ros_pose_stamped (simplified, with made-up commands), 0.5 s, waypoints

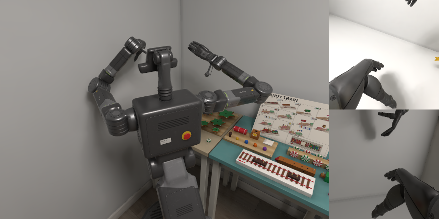R 472 -409 1385, 98 -21 1, 17 83 53, 96, tips 15 -12 123, 21 106 124, 4 106 125, -13 107 122, -28 104 102. L 513 -12 1414, 74 7 -67, -54 66 -52, 96, tips 15 12 123, 21 -106 124, 4 -106 125, -13 -107 122, -28 -104 102. Base. Camera -709 231 1670, 83 -27 -49, -33 -94 -6
right_pose: {position: {x: 0.4718, y: -0.4091, z: 1.3854}, orientation: {x: 0.263, y: 0.653, z: 0.122, w: 0.700}}
right_gripper: {position: 0.0960}
right_thumb: {thumb_x: 0.0150, thumb_y: -0.0121, thumb_z: 0.1231}
right_index: {index_x: 0.0211, index_y: 0.1057, index_z: 0.1242}
right_middle: {middle_x: 0.0040, middle_y: 0.1064, middle_z: 0.1253}
right_ring: {ring_x: -0.0125, ring_y: 0.1068, ring_z: 0.1216}
right_little: {little_x: -0.0282, little_y: 0.1044, little_z: 0.1022}
left_pose: {position: {x: 0.5133, y: -0.0117, z: 1.4143}, orientation: {x: -0.388, y: 0.828, z: -0.138, w: 0.380}}
left_gripper: {position: 0.0960}
left_thumb: {thumb_x: 0.0150, thumb_y: 0.0120, thumb_z: 0.1231}
left_index: {index_x: 0.0211, index_y: -0.1057, index_z: 0.1242}
left_middle: {middle_x: 0.0040, middle_y: -0.1062, middle_z: 0.1253}
left_ring: {ring_x: -0.0126, ring_y: -0.1069, ring_z: 0.1215}
left_little: {little_x: -0.0282, little_y: -0.1044, little_z: 0.1022}
base: {forward: 0.0000, left: 0.0000, turn_left: 0.000}

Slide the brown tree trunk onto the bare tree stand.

right_pose: {position: {x: 0.4900, y: -0.4053, z: 1.2930}, orientation: {x: 0.628, y: 0.677, z: 0.275, w: 0.266}}
right_thumb: {thumb_x: 0.0149, thumb_y: -0.0120, thumb_z: 0.1231}
right_index: {index_x: 0.0211, index_y: 0.1056, index_z: 0.1243}
right_middle: {middle_x: 0.0039, middle_y: 0.1063, middle_z: 0.1253}
right_ring: {ring_x: -0.0126, ring_y: 0.1067, ring_z: 0.1216}
right_little: {little_x: -0.0282, little_y: 0.1043, little_z: 0.1022}
left_pose: {position: {x: 0.5134, y: -0.0118, z: 1.4153}, orientation: {x: -0.388, y: 0.828, z: -0.138, w: 0.380}}
